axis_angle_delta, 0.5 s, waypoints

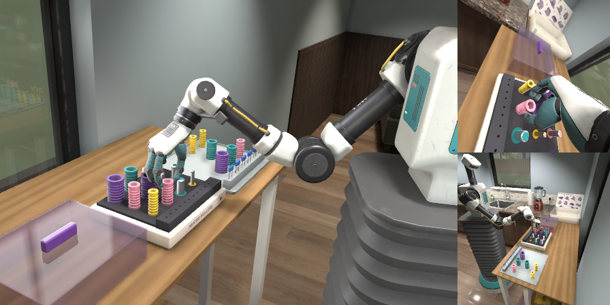R 568 -108 118, 0 0 -100, 66 75 0, 37, tips 15 21 124, 24 73 126, 6 73 125, -10 41 65, -22 40 58. Base. Camera 352 794 601, 7 -91 -40, -99 -11 7

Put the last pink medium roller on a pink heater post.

position: -2.3 -6.9 5.2; rotation: 0.08 -0.13 -0.99 0.5; gripper: 4.1; thumb: 0.0 -0.2 0.0; index: 0.0 0.1 0.0; middle: 0.0 0.1 0.0; ring: 0.0 0.0 0.1; little: 0.0 -0.1 0.1
base: 0.0 0.0 0.0
